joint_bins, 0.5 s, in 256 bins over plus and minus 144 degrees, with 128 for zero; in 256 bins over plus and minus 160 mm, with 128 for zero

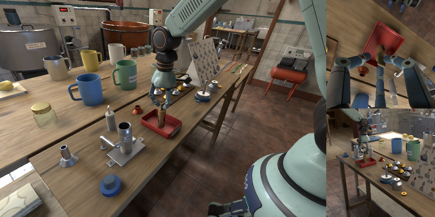R joints 19 22 105 3 46 -94, 439 -153 120, -1 1 -100, 30 95 0, 30, tips 0 -35 146, 16 7 145, -16 7 145. Torso joints 287. Base. Camera 287 354 457, 23 -79 -56, -95 -32 6

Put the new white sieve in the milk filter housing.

127 126 125 128 133 122 72 128 133 128 129 129 128 127 129 128 128 128 128 128
